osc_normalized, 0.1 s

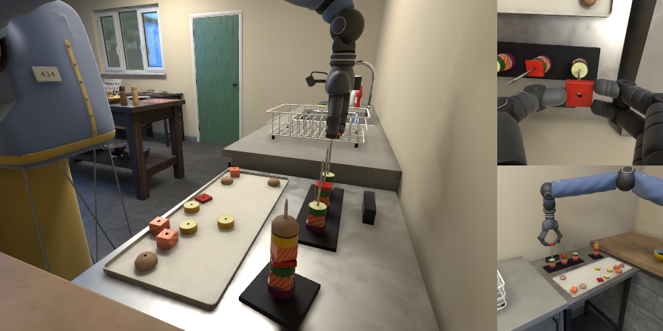R 967 57 182, 0 0 -100, 13 99 0, 31, tips 0 -29 158, 15 25 160, -15 25 160. Camera 917 -664 340, -24 91 -34, 97 25 1

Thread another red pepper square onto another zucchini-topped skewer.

[-0.004, 0.002, -0.020, 0.000, 0.000, 0.000, 0.78, 0.000, 0.000, 0.000, 0.000, 0.000, 0.000, 0.000, 0.000, 0.000]
